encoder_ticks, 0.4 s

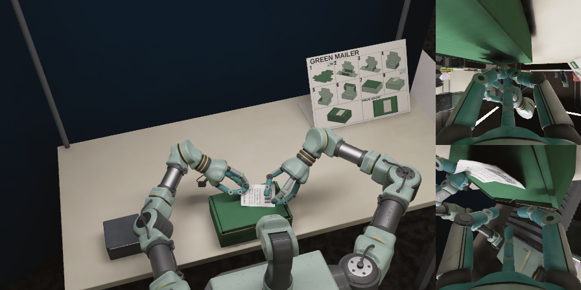R joints 86 51 -86 90 -68 92 -25, 462 -158 145, -30 74 -60, -89 -45 -11, 38, tips 0 -27 147, 24 13 146, -23 14 146. L joints 75 7 -61 51 -98 104 13, 554 -87 121, -36 -74 -57, 90 -11 -42, 0, tips 0 6 145, 5 -4 145, -5 -4 146. Torso joints 257. Base. Camera -491 229 1409, 69 -16 -70, -26 -96 -4
3027,2630,1070,3069,1272,3100,1766,38,0,-27,147,24,13,146,-23,14,146,2905,2129,1350,2627,938,3235,2193,0,0,6,145,5,-4,145,-5,-4,146,257,0,0,2048

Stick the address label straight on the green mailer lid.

3031,2665,1074,3107,1274,3104,1771,40,0,-28,146,25,14,147,-24,14,146,2905,2129,1350,2627,938,3235,2193,34,0,-18,128,-24,14,118,25,15,117,257,0,0,2048
